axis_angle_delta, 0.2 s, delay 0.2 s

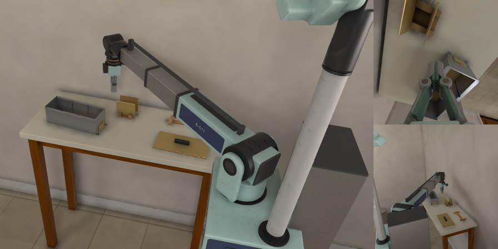R 650 -534 168, 0 0 -100, -41 91 0, 0. Base. Camera 193 886 1050, 6 -81 -58, -98 -15 11

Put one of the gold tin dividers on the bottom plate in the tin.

position: -1.8 -1.4 -1.2; rotation: 0.00 0.00 -1.00 9.2; gripper: 3.6
base: 0.0 0.0 0.0
